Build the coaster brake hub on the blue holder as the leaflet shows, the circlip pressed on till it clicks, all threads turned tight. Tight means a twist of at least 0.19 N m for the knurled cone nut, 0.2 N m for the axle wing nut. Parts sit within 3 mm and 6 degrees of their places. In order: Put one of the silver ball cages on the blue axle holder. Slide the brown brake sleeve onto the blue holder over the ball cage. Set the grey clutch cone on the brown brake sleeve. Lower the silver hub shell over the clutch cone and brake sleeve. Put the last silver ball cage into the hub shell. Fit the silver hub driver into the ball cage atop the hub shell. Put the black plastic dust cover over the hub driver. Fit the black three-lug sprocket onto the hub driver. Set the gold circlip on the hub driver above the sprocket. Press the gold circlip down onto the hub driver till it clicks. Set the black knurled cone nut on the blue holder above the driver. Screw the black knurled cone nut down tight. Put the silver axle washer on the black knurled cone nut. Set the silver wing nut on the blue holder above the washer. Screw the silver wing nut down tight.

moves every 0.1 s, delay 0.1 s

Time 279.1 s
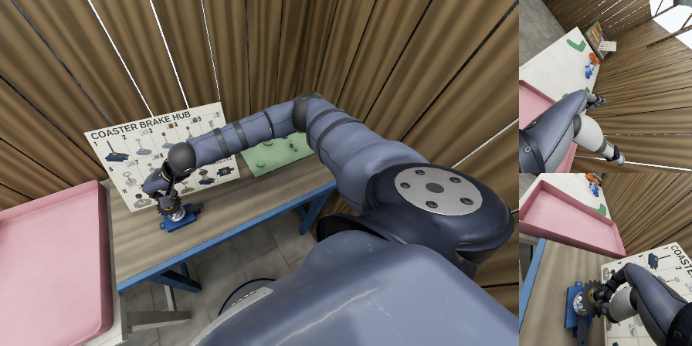C555 R428635320496600501400496509011t516531623i516563625m505552622r490543556l478542551e529575346 L346546253441493580576460552096t515512623i521394624m504394625r487393622l472396602e407619221 E464555

R501500494499511500500m501497498
R501499494500507500500t505530486i504474489
hold
Rt504526489i501474489m500493496
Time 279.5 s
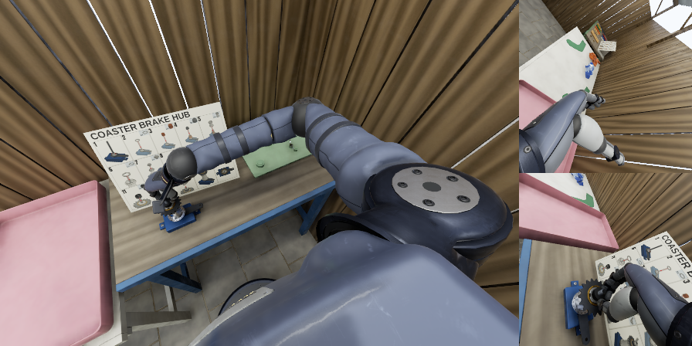C555 R429634321496600502403496523005t513537622i524564626m506550620r490543556l478542551e529578345 L346546253441493580576460552096t515512623i521394624m504394625r487393622l472396602e406619221 E464555

Rt506522490i492480492
R502500486t505516493i491483493m499493497
R503501487t505507498i496490496m499498499r500499502l500499501
R501501488t505490504i500502499m500509502r500499504l501498505
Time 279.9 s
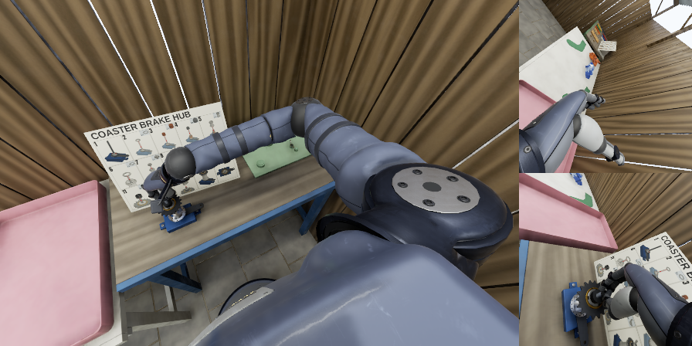C555 R428634321496600502403496523000t510546618i523560625m506554622r490543556l478542551e529578345 L346546253441493580576460552096t515512623i521394624m504394625r487393622l472396602e407619221 E464555

Rt505477506i500510500m501516503r501497507l501497506
Rt505474506i499511500m500515503r500498508l501498507
Rt508472506i500510501r500499505
Rt511473504i500504500r500500502
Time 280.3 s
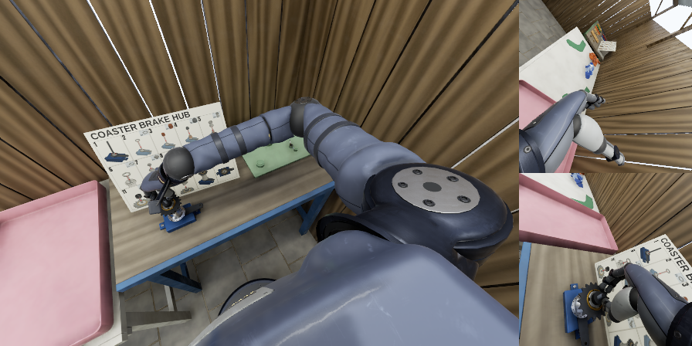C555 R427633320496600502403495522019t507536621i524570625m506569625r490540564l479539558e527578345 L346546253441493580576460552096t515512623i521394624m504394625r487393622l472396602e406619221 E464555

Rt512477503m500501500r500500501
R499501501499499500500t503497501i500499500r500500501
R500500501500491500500t498507500e502490504
R500499500500481500500t496510500
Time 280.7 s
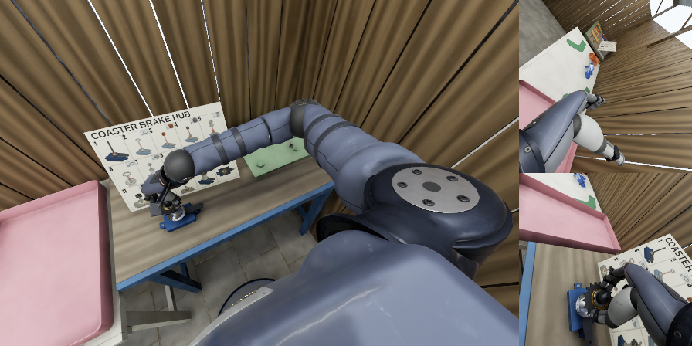C555 R428635318497600500402497519043t519513625i524572625m506571625r490540566l479539559e527578345 L346546253441493580576460552096t515512623i521394624m504394625r487393622l472396602e406619221 E464555

R501499499500474500500e501477507
R501500499500470500500
R500500501500469500500
R499499501499469500500
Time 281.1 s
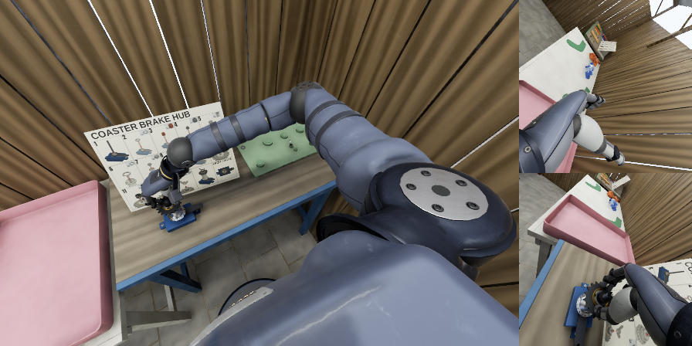C555 R428635318497600500402497479035t515522625i524571626m506571625r490540566l479539559e527570348 L346546253441493580576460552096t515512623i521394624m504394625r487393622l472396602e406619222 E464555

R499499501500469500500
R500499500500470500500
R500500498499473500500
R500500499499479501500t500506500i500495500m500495500
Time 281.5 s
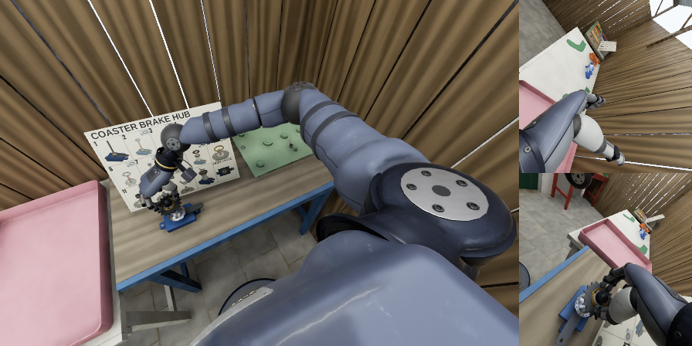C555 R428634319498600498421497438034t515522625i524571626m506571625r490540566l479539559e523569347 L346546253441493580576460552096t515512623i521394624m504394625r487393622l472396602e406619222 E464555

R500500499500489501500
R501499500500497500500t500506500i500494500m500495500
Rt500501500i500494500m500495500
R500500500i500494500m500495500
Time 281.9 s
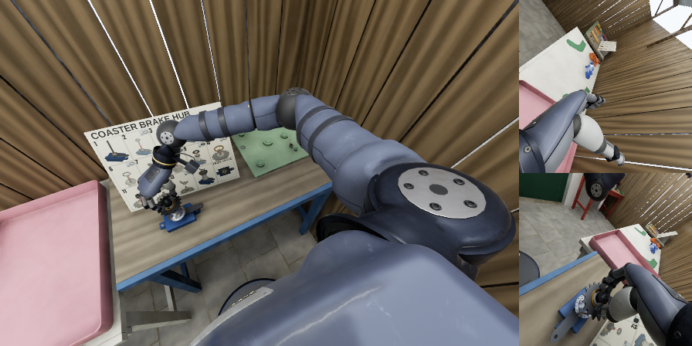C555 R428634318497600497431496428024t515526625i524566626m506566625r490540566l479539559e521572346 L346546253441493580576460552096t515512623i521394624m504394625r487393622l472396602e406619222 E464555

Rt500500499i500494500m500495500
Ri500494500m500499500
Rt500507499i500498499m500498499
Rt502520495i498493497m500493497r500501498l500501498
Rt502526492i498490496m500490495r500500497l501500497
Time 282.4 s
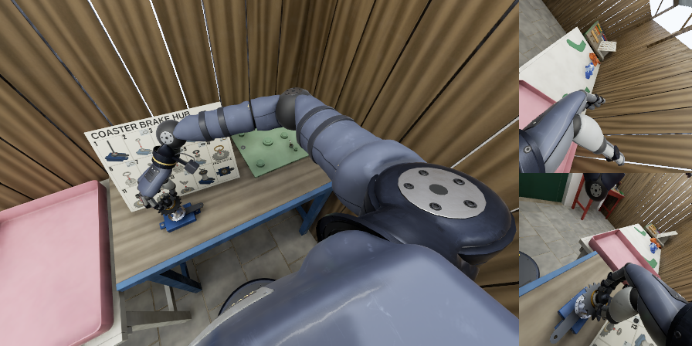C555 R428634318497600497431496428020t515526625i524560626m506562626r490540566l479539559e521572346 L346546253441493580576460552096t515512623i521394624m504394625r487393622l472396602e406619222 E464555

Rt502524492r500500497l501500497
Rt502524492i498488496m499489495r500500497l501501497
Rt502524492r500500497l501500497
Rt502525491i497487495m499488495r500500497l500500498
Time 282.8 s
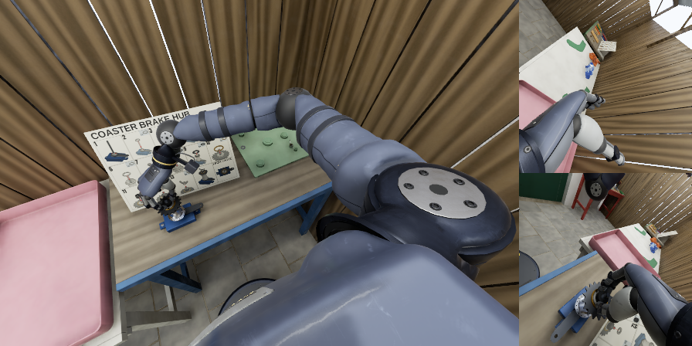C555 R428634318498600497431496428018t515528624i524560626m506562625r490540562l479539556e521572346 L346546253441493580576460552096t515512623i521394624m504394625r487393622l472396602e406619222 E464555

Rr500500497l500500498
R500500500500503500500t503527491r500501497l500501498
R500500500500511500500t503527490i498487495
R500500500500518500500t503528490i498486495m500488495r500501498l500501499
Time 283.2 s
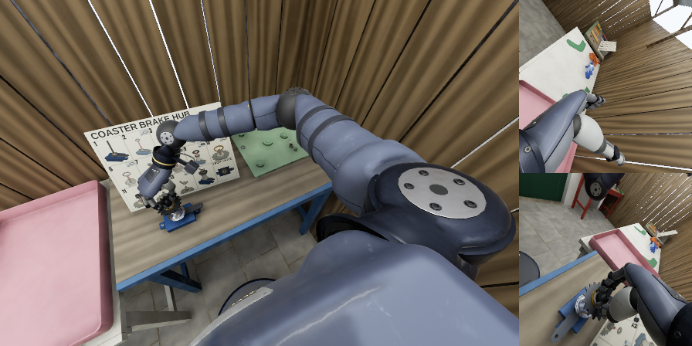C555 R428634318498600498430497429017t515528624i524560625m505561625r490540559l479540553e521572346 L346546253441493580576460552096t515512623i521394624m504394625r487393622l472396602e406619222 E464555

R500500500500521501500t505531488i497485494m500486494l500501499
R499500500500518501500t507532488m500485493r500501499
Rl500501499
R499500501499503500500t511532487r499501499
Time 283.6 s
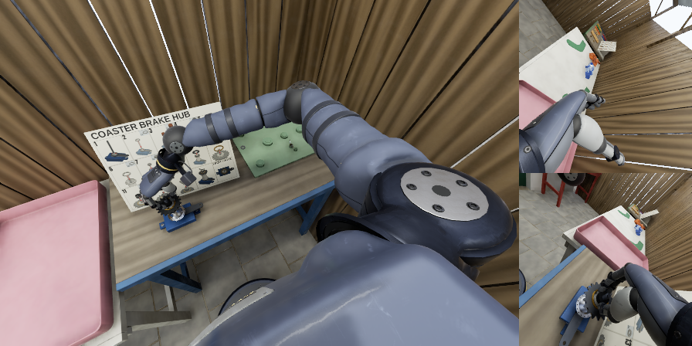C555 R428634318497600499413497451016t510529624i524559625m506562626r490541557l479541552e525569348 L346545253441493580576460552096t515512623i521394624m504394625r487393622l472396602e406619222 E464555

hold
R499500501500500500500
R499500501500502500500
R499500501500508500500t513531487m499484492r500501499
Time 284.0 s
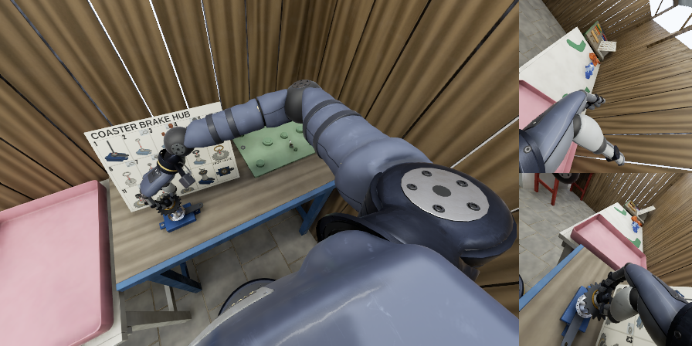C555 R428634318497600498412496452016t510529624i523559625m506562626r490542556l478542551e525569348 L346546253441493580576460552096t515512623i521394624m504394625r487393622l472396602e406619222 E464555

R499500502500513500500
R499500502500514500500
R499500502500512500500
R499500502500507500500t514532487
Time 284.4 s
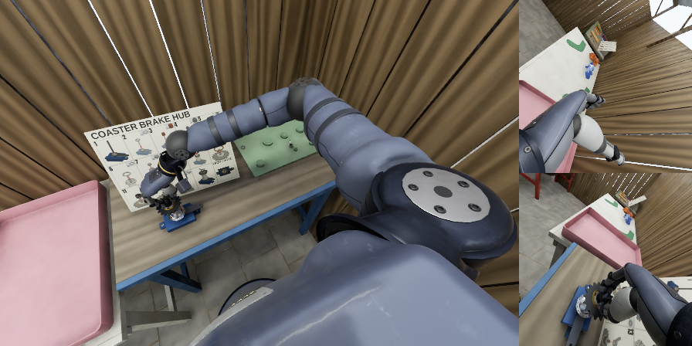C555 R428634318497600499406496466016t510529624i524559625m505562625r490543556l478542551e526567349 L346545253441493580576460552096t515512623i521394624m504394625r487393622l472396602e406619222 E464555

hold
hold
R499500502500507500500t515532487i497485494m500483492
R499500502500513500500
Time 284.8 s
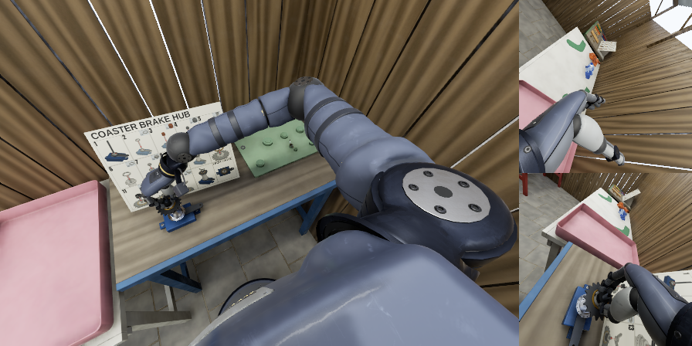C555 R428634318497600499404496471016t510529624i524559625m505562625r490543556l478542551e526567349 L346545253441493580576460552096t515512623i521394624m504394625r487393622l472396602e406619222 E464555

R499500502500514500500
R500500501500513500500t517532487m501485492
R500500501501509500500
hold
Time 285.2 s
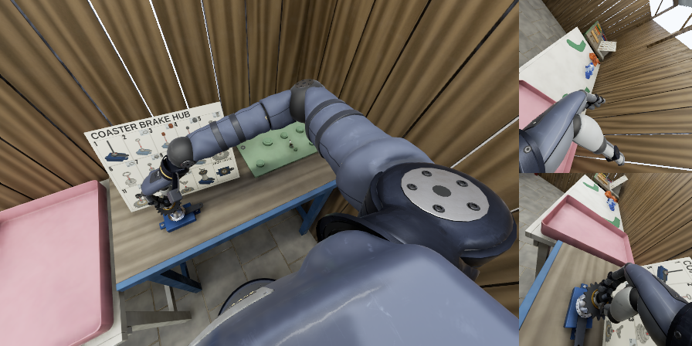C555 R428634318496600499401496489016t510530624i524559625m505561625r490543556l478542551e527569348 L346546253441493580576460552096t515512623i521394624m504394625r487393622l472396602e406619222 E464555

Ri496481492m500487494
hold
Rt512524492i497485495m500490496
R500500498499496500500t504509498i500494498m500497498e498494501
R500500498499492500500t500499500i501500500m500501500
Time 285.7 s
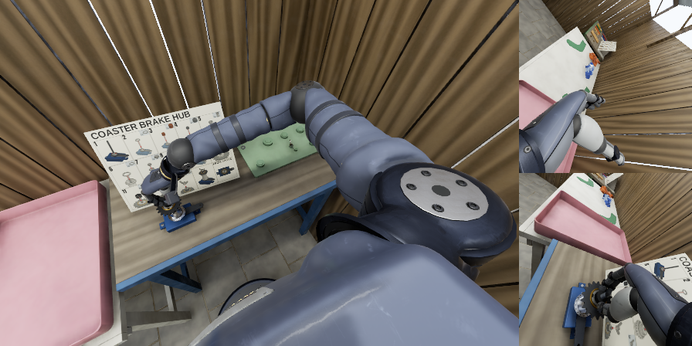C555 R428634319496600500400496492016t512529624i523562626m506559624r490543556l478542551e527569348 L346546253441493580576460552096t515512623i521394624m504394625r487393622l472396602e406619221 E464555

R500500498500494500500t500498500i501502500m499502500
Rt500497500i500503500m500503500
R501500499t501497500i500504500m500504500
R501498499t502493499i500508499m500510500r500498504l500498504
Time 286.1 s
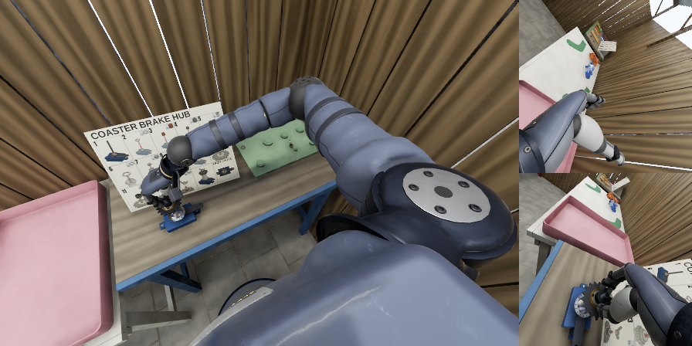C555 R428634319496600500401496484022t511526624i524564626m506562625r490543556l478542551e527567348 L346546253441493580576460552096t515512623i521394624m504394625r487393622l472396602e406619222 E464555

R501490500t503495500r500499503l500499503
R501481501t502498500m500505501r500498507l501498506
R503477504r500499504l501500503
R506478507l500500503
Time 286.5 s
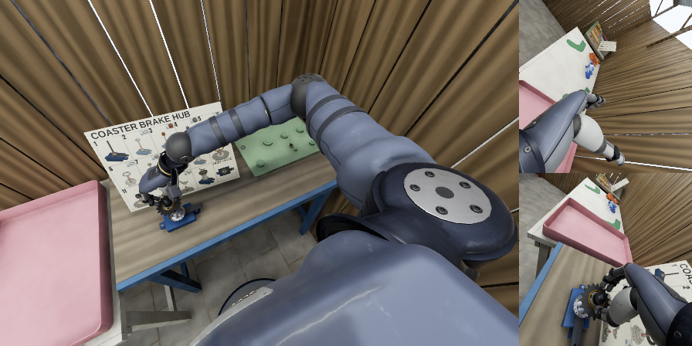C555 R428630319496600500401496484036t514521624i524571625m506571625r490541560l478540554e527565349 L346546253441493580576460552096t515512623i521394624m504394625r487393622l472396602e406619222 E464555

R508485508t501501500r500500502l500500502
R508494507r500500502
R504498505r500500502
R501500502r500500502l501500501
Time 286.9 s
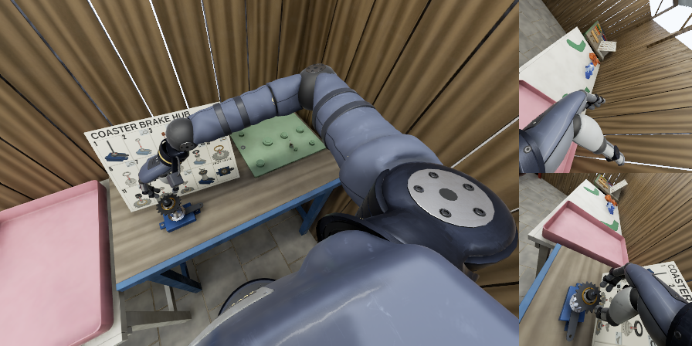C555 R431624322496600500401496484034t515522624i524572625m506571626r490540564l478540558e531561350 L346545253441493580576460552096t515512623i521394624m504394625r487393622l472396602e406619222 E464555

hold
hold
hold
Rt500497501i499505502m500496498l500499501
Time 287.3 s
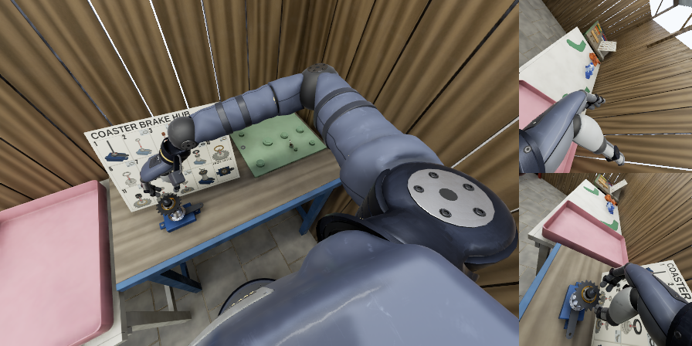C555 R431624322496600500401496484034t515522624i524572625m506571626r490540566l479540559e532561350 L346546253441493580576460552096t515512623i521394624m504394625r487393622l472396602e406619222 E464555

Rt500486502i497516502m499483486
Rt500475501i496526501m499476470
Rt500471498i495526498m500479456
Rt500479497i494517496m501489468
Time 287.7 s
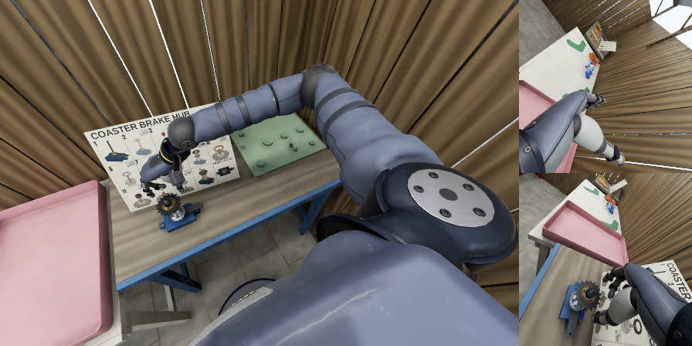C555 R431624322496600499401496484053t515503626i521594627m505549602r490540566l479539560e532561350 L346546253441493580576460552096t515512623i521394624m504394625r487393622l472396602e406619222 E464555

hold
Rm501499494
Rm500501496
hold
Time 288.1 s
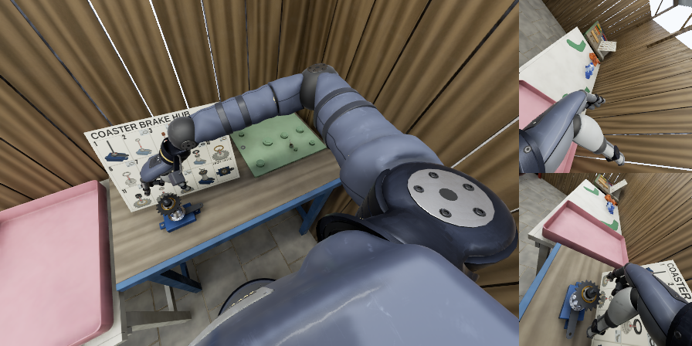C555 R431624322496600499401496484069t515488623i516601625m506543577r490540566l479539560e532561350 L346546253441493580576460552096t515512623i521394624m504394625r487393622l472396602e406619222 E464555

hold
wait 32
R511503501499503500500t500512501i499492500
R523507503498507500500t500516500i499489500
R537510506497512501500
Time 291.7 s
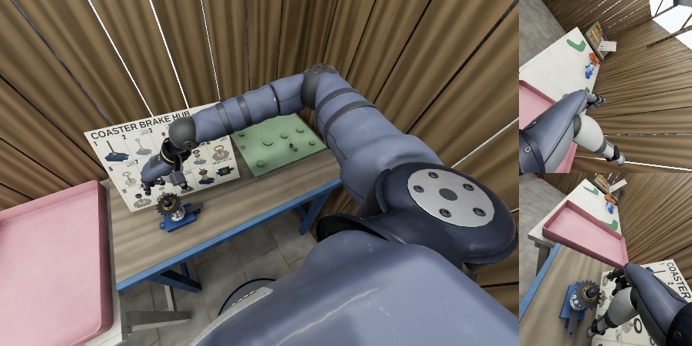C555 R433624323496600499401496486066t515491624i515600625m506544575r490540566l479539560e534562350 L346546253441493580576460552096t515512623i521394624m504394625r487393622l472396602e406619222 E464555

R546511507497515502500t500510493i500490489e549508498
R548511507496517502500t501512486i501488483
R545510506495518501500t501511485i501489484
R542509507495518501500t501511489i501490492
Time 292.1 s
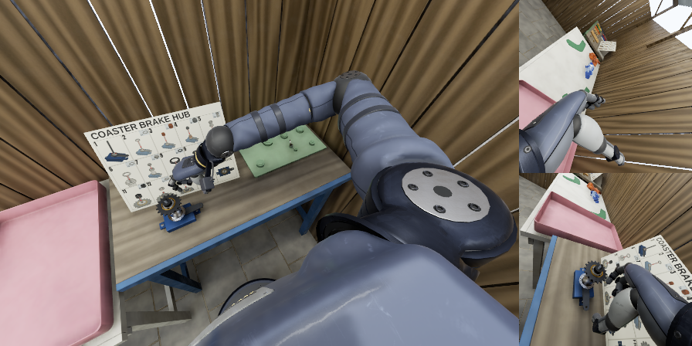C555 R451629325493600495401493508038t515510618i515582616m506544575r490540566l479539560e554566349 L346546253441493581576460552096t515512623i521394624m504394625r487393622l472396602e406619221 E464555

R540507509496518501500t500503497i499500500m500500499
R538506513496518501500t500510496i501492497m500500497r500500498l500501498
R536506519496518501500t500502499i501497499m500500499r500500501l500501500
R531505528496517502500t501507497i502491496m500500499r500500499l500500498
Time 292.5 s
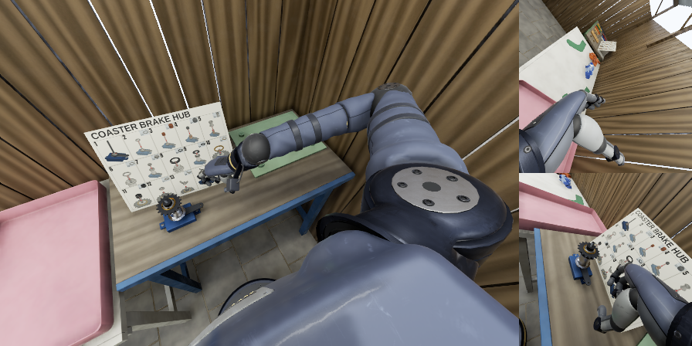C555 R469632329489599491407493536025t516520607i516575609m506544574r490540565l479539559e574568343 L346546253441493581576460552096t515512623i521394624m504394625r487393622l472396602e406619222 E464555

R525504536496517502500t500498500i500500501m500500502r500500501l501500501
R519502544496517501500t500501500i500497500m500500501l501500500
R516501551496517501500t500499501i499503502l500500501e510489496
R513501554496516501500
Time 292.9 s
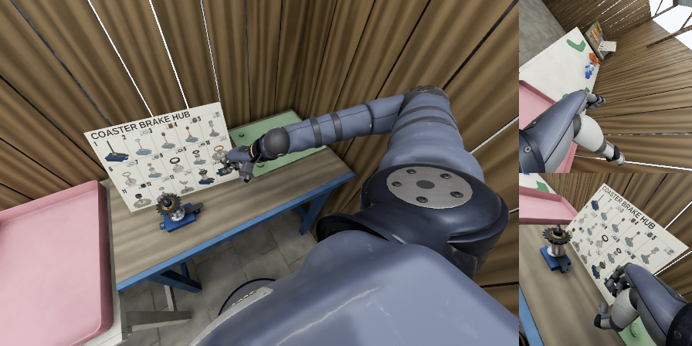C555 R480634344483598488420493559019t516523606i517569607m506544574r490540566l479539559e586566337 L346546253441493580576460552096t515512623i521394624m504394625r487393622l472396602e406619222 E464555

R512503554496515501500
R510507553497514502500
R508511552498513501500
R505516551498511501500
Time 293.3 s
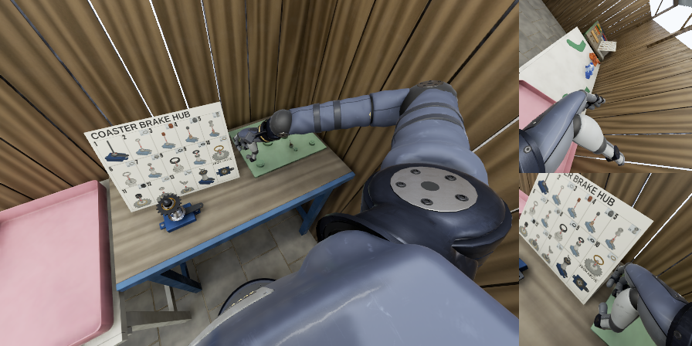C555 R486635368478597487436496577019t517523606i517571608m506544574r490540566l478539559e586563337 L346546253441493580576460552096t515512623i521394624m504394625r487393622l472396602e406619222 E464555

R502520550498510501500
R500524548499508500500
R499526545499506500500
R499524538500505500500e473509510
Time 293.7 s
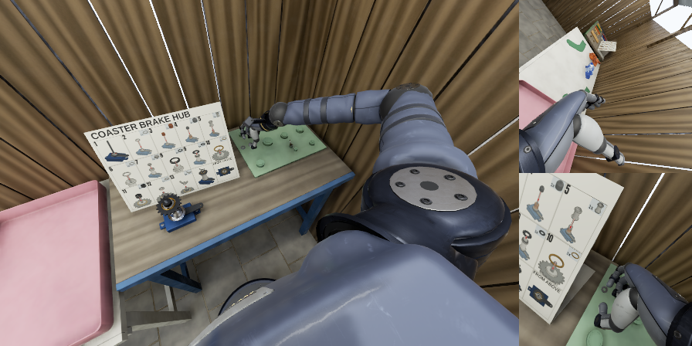C555 R487644390475596487448498585019t517523606i517571608m506544574r490540566l478539559e578567341 L346546253441493580576460552096t515512623i521394624m504394625r487393622l472396602e406619222 E464555

R499520531500504500500
R499514522500503500500
R499509513
R500504506501501500500
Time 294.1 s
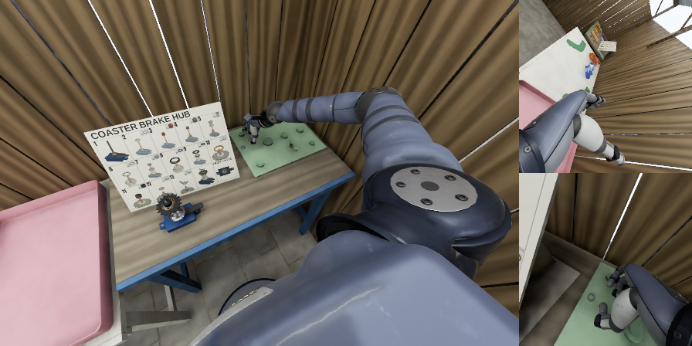C555 R487652404474596487453499588019t517523606i517571608m506544574r490540566l478539559e568571344 L346546253441493580576460552096t515512623i521394624m504394625r487393622l472396602e406619221 E464555

R500501502
hold
hold
R496507498
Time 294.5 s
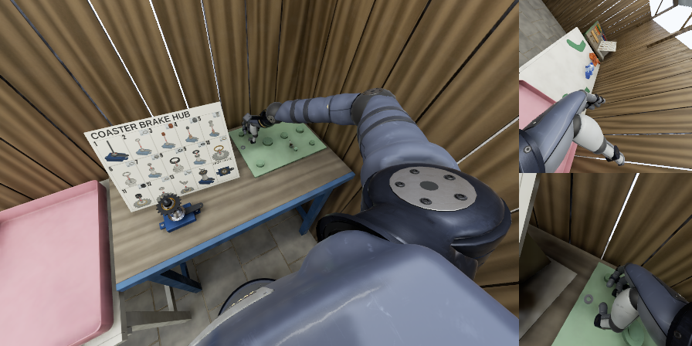C555 R487653406474596488454499589019t517523606i517571608m506544574r490540566l478539559e566572345 L346545253441493580576460552096t515512623i521394624m504394625r487393622l472396602e406619222 E464555

R492514496
R489519494
R488520494
R491518495
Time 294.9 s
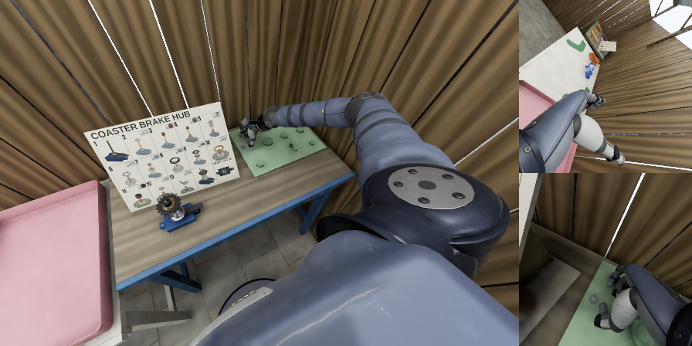C555 R484659404474596488454499589019t517523606i517571608m506544574r490540566l478539559e563575345 L346546253441493580576460552096t515512623i521394624m504394625r487393622l472396602e406619222 E464555

R494515497
R497512498
R498508500
R499504500
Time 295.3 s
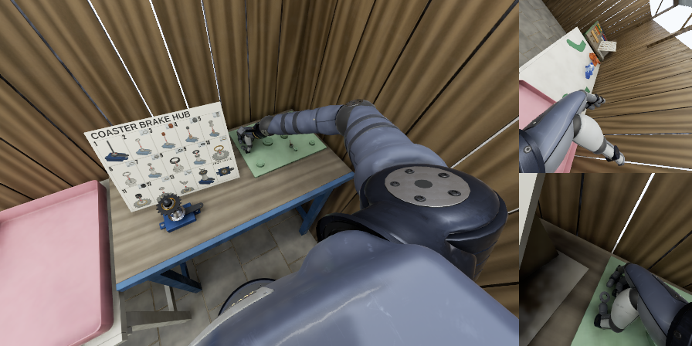C555 R481666403474596488454499589019t517523606i517571608m506544574r490540566l478539559e559579344 L346546253441493580576460552096t515512623i521394624m504394625r487393622l472396602e406619222 E464555

R500502499
hold
Rt501503501i501496500
Rt501504501i501495500
Ri501495500
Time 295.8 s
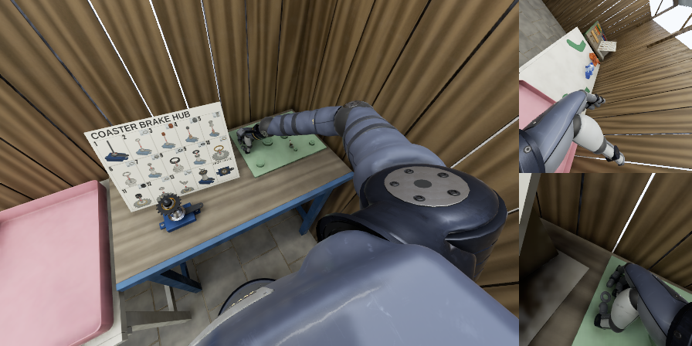C555 R480666403474596488454498589018t517524606i517570608m506544574r490540566l478539559e558580344 L346546253441493580576460552096t515512623i521394624m504394625r487393622l472396602e406619222 E464555

Rt500503500i500495500
Ri500495500
Rt500502500i500495500
Rt500503501i501495500
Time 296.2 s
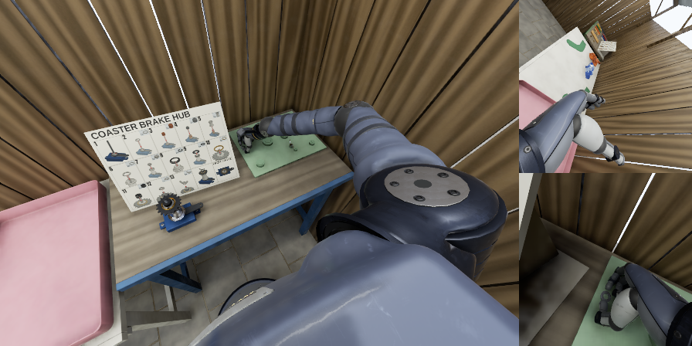C555 R480666403474596488454498589011t518527606i518564608m506544574r490540566l478539559e558580345 L346546253441493580576460552096t515512623i521394624m504394625r487393622l472396602e406619222 E464555

Rt500504501i501495500
Rt500504500i501495499
Rt500501499i500497498
Rt500503498i500496497m500500497r500500497l501500497
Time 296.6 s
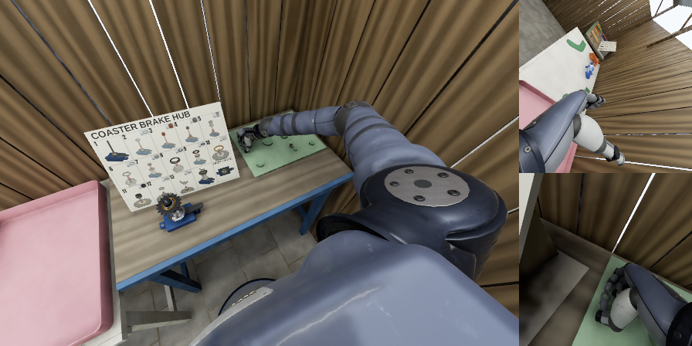C555 R480666403474596488454498589008t518529607i518561609m506544574r490540566l478539559e558580345 L346545253441493580576460552096t515512623i521394624m504394625r487393622l472396602e406619222 E464555

hold
Rm500500497r500500497
Rm500500497r500500497l501500498
hold
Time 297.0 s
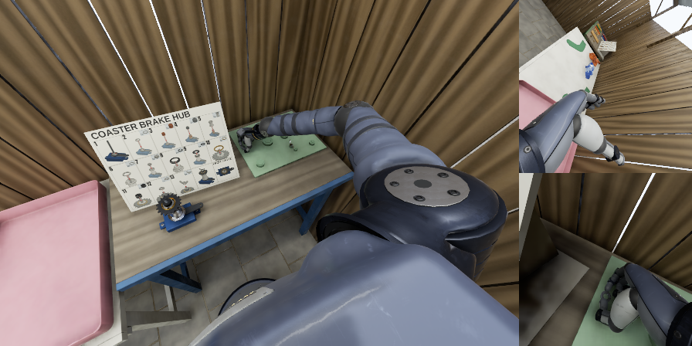C555 R480666403474596488454498589008t518530607i518561609m506544570r490540562l479539556e558580345 L346546253441493580576460552096t515512623i521394624m504394625r487393622l472396602e406619222 E464555

Rm500500497r500500497l500500498
hold
R500501500t499504498i501493497m500500497r500501498l500501498
R500496500t500508496i502489494
R500489499t500514493i503484491m500501498r500501499
R500479496t500510494i502488493m500501498r500501498l500501498
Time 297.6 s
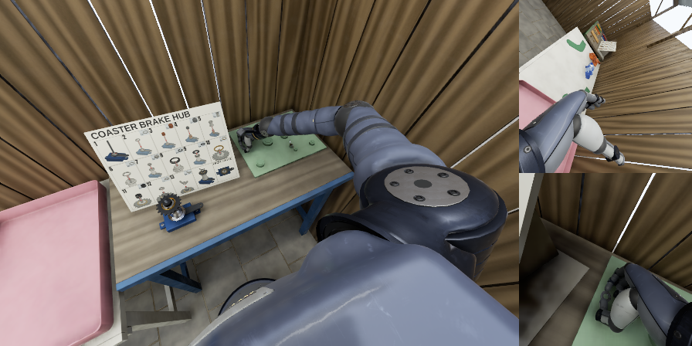C555 R481666403474596488454499589008t518530607i518561609m506544566r490541559l479540553e559579344 L346546253441493580576460552096t515512623i521394624m504394625r487393622l472396602e406619222 E464555

R501472490t500506496i500492496m500501498e517483501
R502470476i498492495
R503472461499500500500t501508495i502490494m500500499r499501499l500501499
R503473455t500510494i502488493
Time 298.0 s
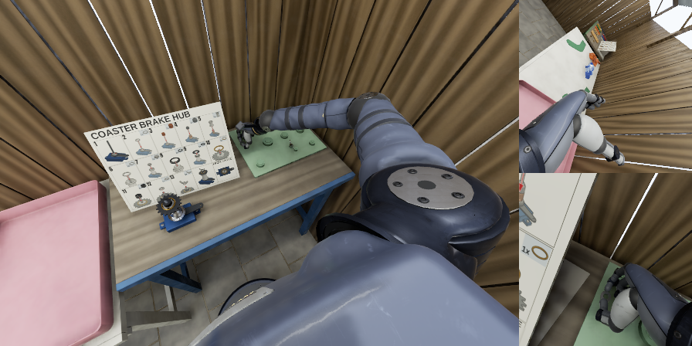C555 R481655397474596488454498589008t518530607i518561609m506545564r490541557l478541552e567574344 L346546253441493580576460552096t515512623i521394624m504394625r487393622l472396602e406619221 E464555

R503474455t500511493i502486492r499501499
R501477453t501513493i503485492r500501499
R499481451t501514492i504484491
R497486450499500500500
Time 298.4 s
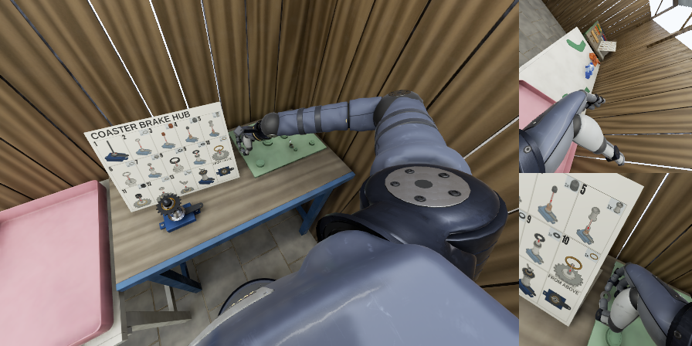C555 R482643377473596488454498589008t518530607i518561609m506545563r490543556l478542551e579570340 L346545253441493580576460552096t515512623i521394624m504394625r487393622l472396602e406619222 E464555

R495489449
R493493449e500503499
R491497449e494507501
R489500448e489513502
